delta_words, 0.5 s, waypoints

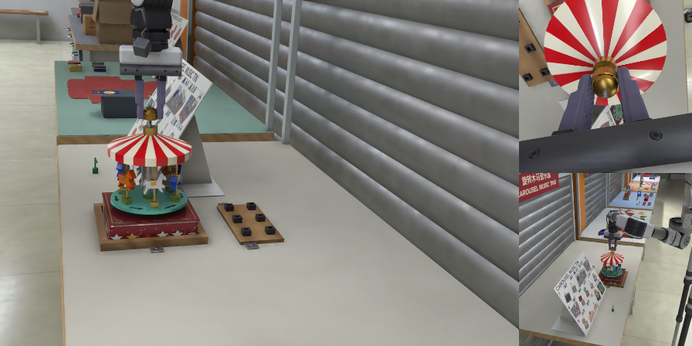R -188 273 1150, 1 100 1, -98 1 -22, 25. Base. Camera 509, 2 31 95, 100 -7 0

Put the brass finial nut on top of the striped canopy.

R right 1 down 11 tipaway 0 close 25
